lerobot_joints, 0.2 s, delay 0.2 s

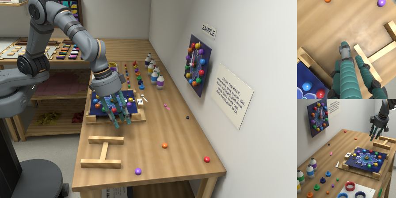R joints -19 58 25 99 -3 41 -55, 588 -229 78, 32 -17 -93, -2 -99 17, 42. Torso joints 643. Camera 551 -884 591, 18 83 -52, 98 -17 6
{"j1.pos": -18.8, "j2.pos": 57.7, "j3.pos": 24.8, "j4.pos": 99.2, "j5.pos": -3.5, "j6.pos": 41.0, "j7.pos": -54.9, "grip.pos": 33, "t1.pos": 643.3}

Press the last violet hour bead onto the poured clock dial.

{"j1.pos": -3.8, "j2.pos": 46.5, "j3.pos": 37.4, "j4.pos": 78.7, "j5.pos": -8.8, "j6.pos": 53.2, "j7.pos": -56.7, "grip.pos": 33, "t1.pos": 643.3}
